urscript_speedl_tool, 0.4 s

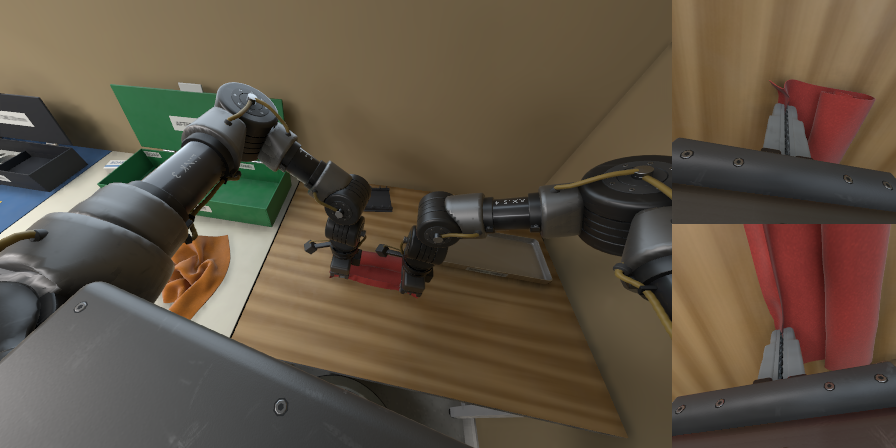R 189 624 286, 0 100 1, 21 -1 98, 2. L 20 624 332, 0 100 0, 21 0 98, 2. Base. Camera 1437, 0 77 64, 100 0 0

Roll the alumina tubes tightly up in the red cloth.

speedl(in_tool([-0.003, 0.079, -0.085, 0.02, 0.00, 0.00]), a=5) # right
rq_move(255) # right
speedl(in_tool([-0.001, 0.067, -0.073, 0.00, 0.00, 0.00]), a=5) # left
rq_move(243) # left
set_base([0.000, 0.000, 0.000])
